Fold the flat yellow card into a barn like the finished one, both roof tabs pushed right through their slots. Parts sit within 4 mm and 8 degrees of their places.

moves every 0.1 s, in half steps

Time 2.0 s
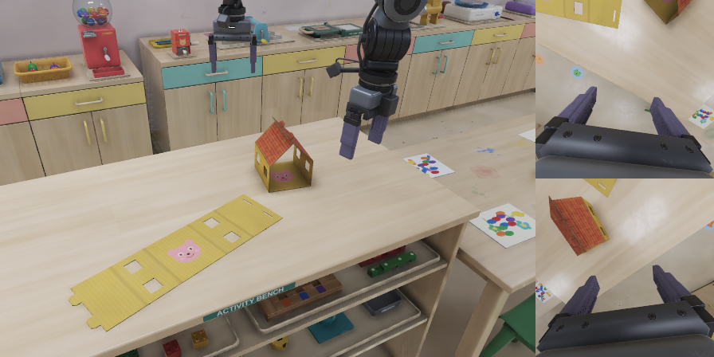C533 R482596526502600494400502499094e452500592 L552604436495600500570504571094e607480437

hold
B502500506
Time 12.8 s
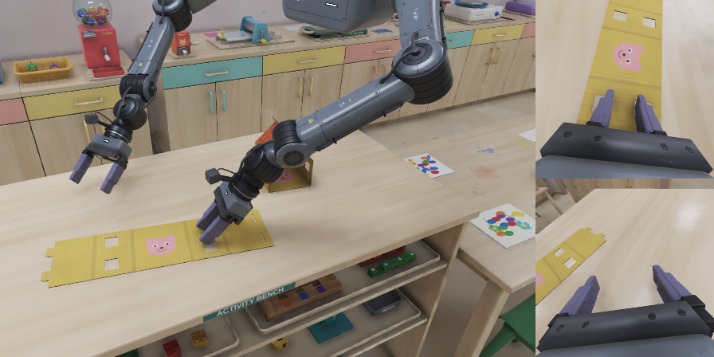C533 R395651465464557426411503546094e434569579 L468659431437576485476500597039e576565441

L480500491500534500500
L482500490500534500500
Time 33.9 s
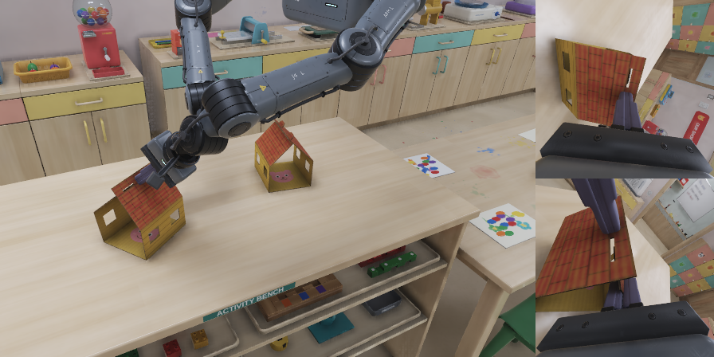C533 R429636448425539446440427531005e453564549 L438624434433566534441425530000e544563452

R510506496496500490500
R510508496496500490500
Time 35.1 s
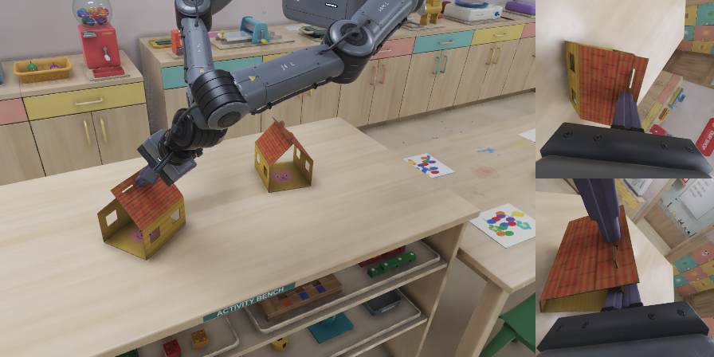C533 R431636447426540445438428532005e454564549 L438625434439573531435432534000e540560453

hold
hold
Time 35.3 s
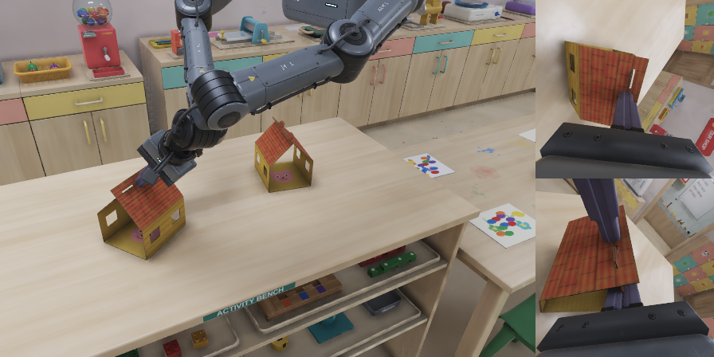C533 R431636447426540445438428532005e454564549 L438626434439573531435432534000e540560453

hold
hold
L501502502
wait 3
R503510501500500496500 L500502504
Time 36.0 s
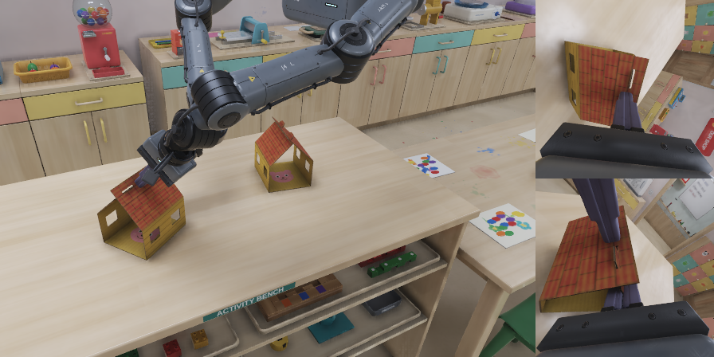C533 R431636447426540445438428532005e454564549 L438626434439573531435432534000e540560453

hold
L498504504
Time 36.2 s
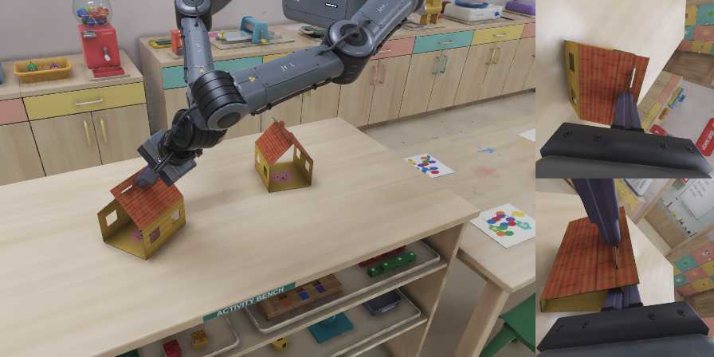C533 R431636446426540445438429532005e454564549 L438626434439573531435432534000e540560453

L497504502
R503510501 L495504503
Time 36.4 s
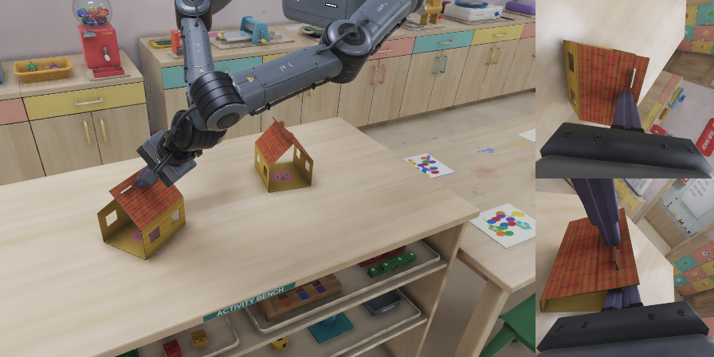C533 R431636447426540445438429532005e454564549 L438626435439573531435432534000e540560454

R504510500 L495504503
R506510498 L497504502
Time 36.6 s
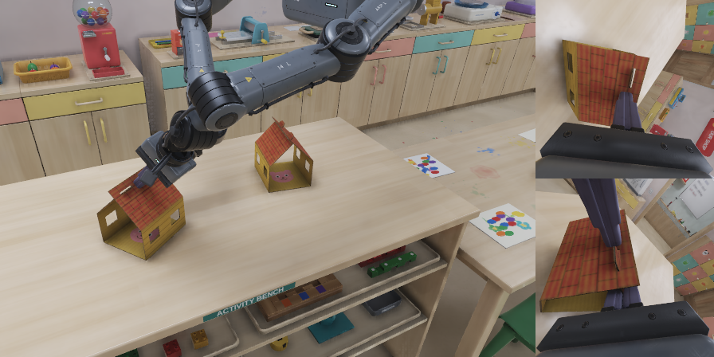C533 R431636447426540446438429532005e454564549 L437627435439573531435432534000e539560454

R508510497 L497506502
hold
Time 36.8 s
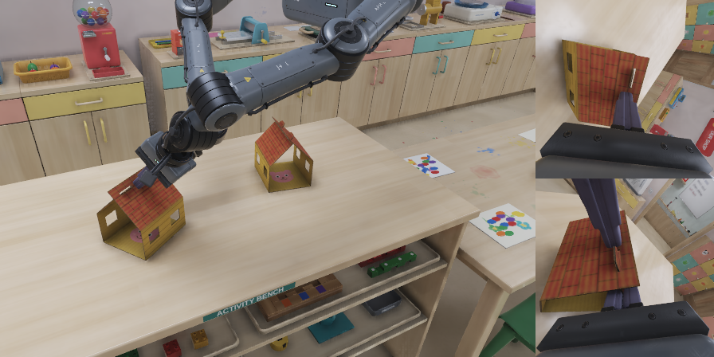C533 R431636446426540446438429532005e454564549 L437627435439573531435432534000e538560455

L498504504
L498504504
hold
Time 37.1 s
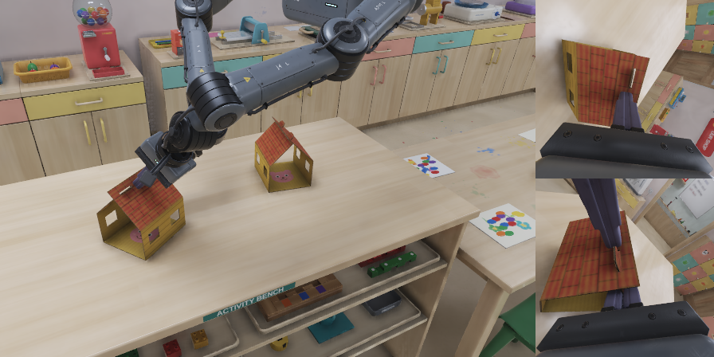C533 R431636446426540446438429532005e454564549 L437627435439573531435432534000e538560455

R511510498
hold
R509508499 L499502503
R504504500499498498500 L503498501
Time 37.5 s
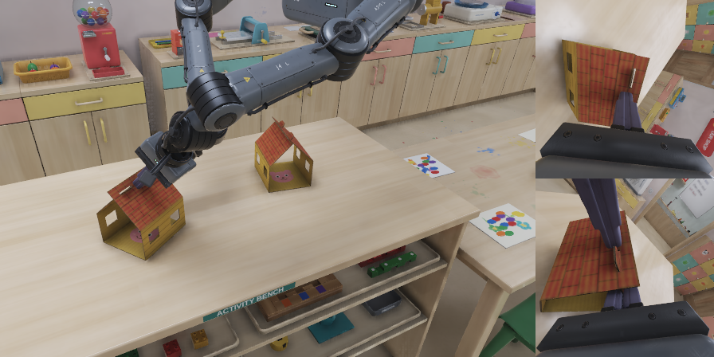C533 R431636446426540446438429532005e454564549 L437627435439573531435432534000e538560455

R502500499500500500516 L508492497
R500500500 L510492496
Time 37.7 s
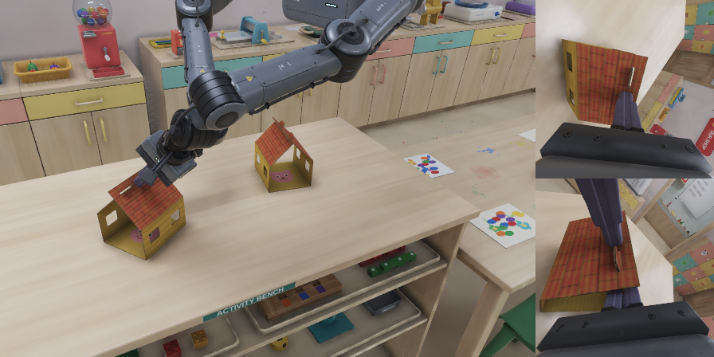C533 R431636446426540446438428532005e454564549 L438626435439573531435432534000e539560454

R500500500500500500500
hold
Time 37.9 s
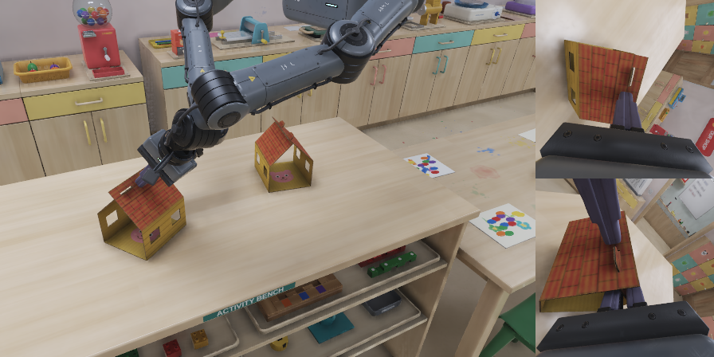C533 R431636446426540446438428532019e454564549 L438626434439573531435432534000e540560453

hold
hold
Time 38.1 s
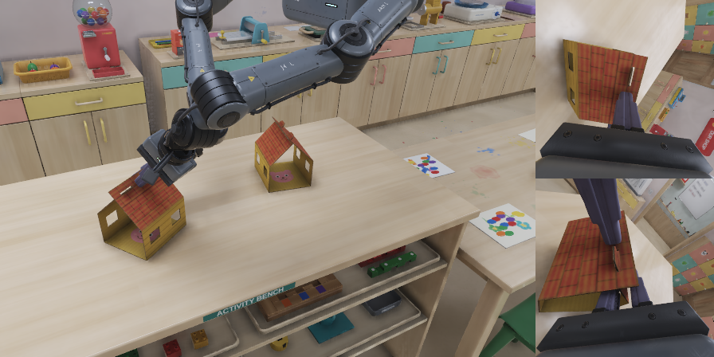C533 R431636447426540446438428532021e454564549 L438626434439573531435432534000e540560453

R501500502 L502498499
R511494510 L507492496
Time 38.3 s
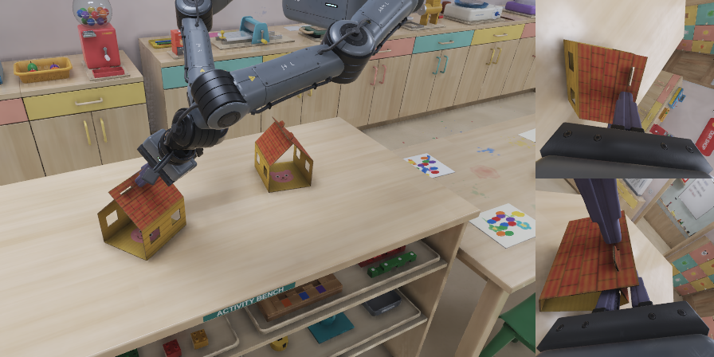C533 R431636447426540446438428532021e454564549 L438625434439573531435432534000e540560453

R526486519 L515482493
R543478530 L525470487
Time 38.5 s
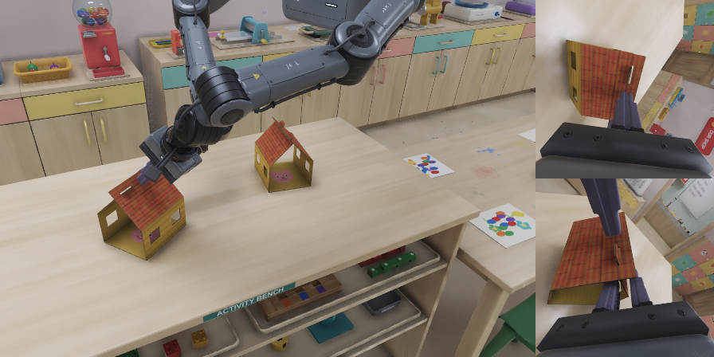C533 R435634450426540446438428532021e452563550 L440623433439573531435432534000e543560452

R552470538 L531464482
R553460539 L534460483
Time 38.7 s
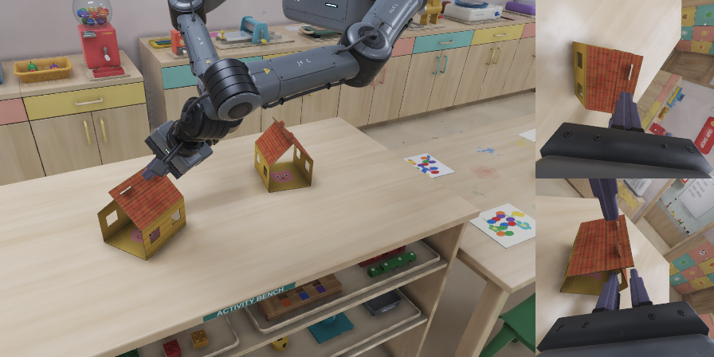C533 R442630454426540446438428532021e449563553 L444618431439573531435432534000e547560449

R551452539 L534460483502500499540e535498485
R545444533 L534460483502500499540
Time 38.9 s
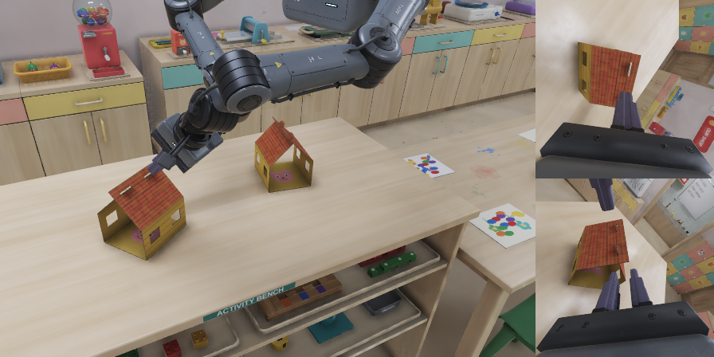C533 R447624458426540446438428532021e446563556 L448614429439573531435432533000e551560447

R539440528 L533462484500500500540
R530450521 L526468486500500500540e530486483
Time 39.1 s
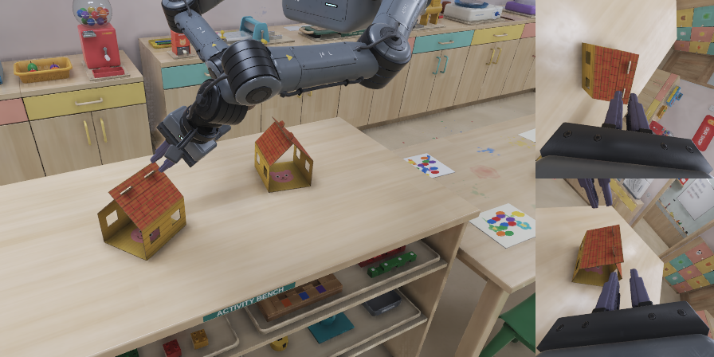C533 R451618461426540446438428532021e444565558 L451610427439573531435432533020e555559445

R520464516 L520478490500500500540e519486485
R508482509 L510488496500502500536e510490494
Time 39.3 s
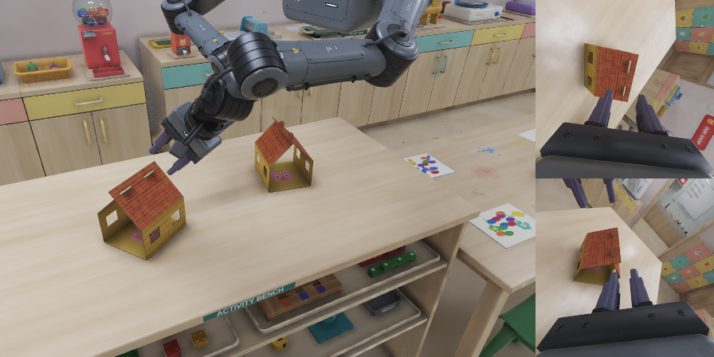C533 R453614463426540446438428532021e444566560 L453607427439573531435432533049e557558443

hold
hold
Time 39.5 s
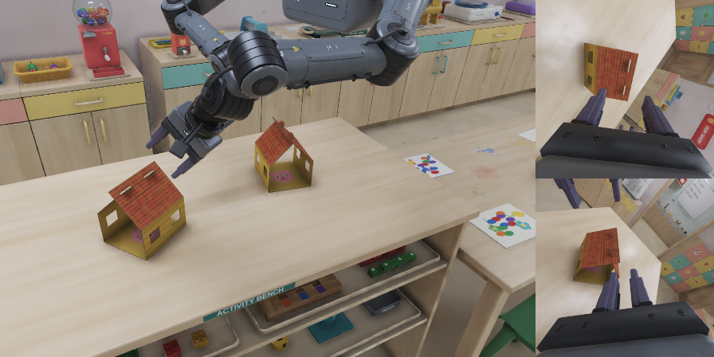C533 R453614463426540446438428532021e444567561 L453607427439573531435432534063e558557443

hold
hold
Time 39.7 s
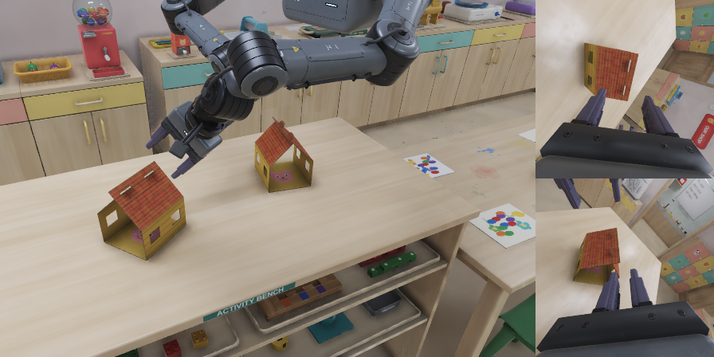C533 R453614463426540446438428532021e444567561 L453607427439573531435432534063e558557443

hold
hold
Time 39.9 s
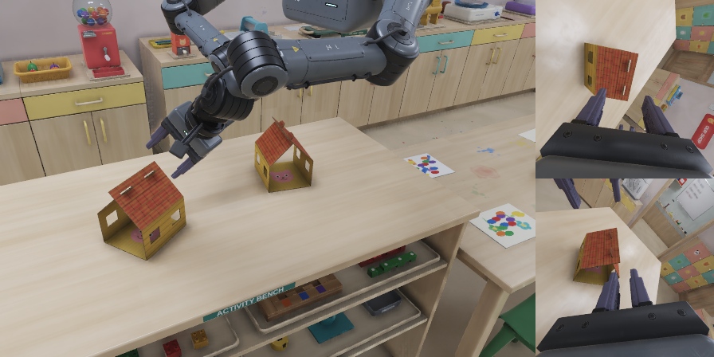C533 R453614463426540446438428532021e444567560 L453607427439573531435432534063e558557443

hold
hold
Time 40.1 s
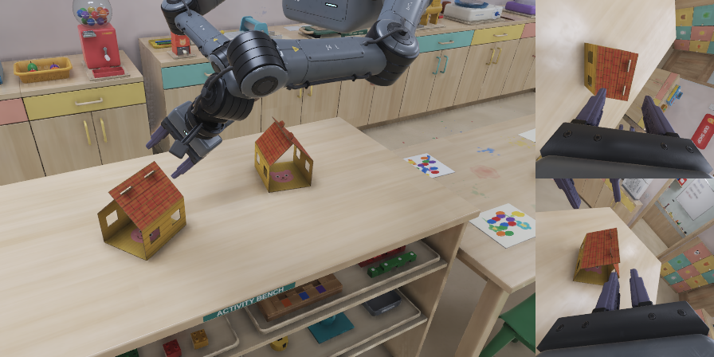C533 R453614463426540446438428532021e444567560 L453607427439573531435432534063e558557443

done
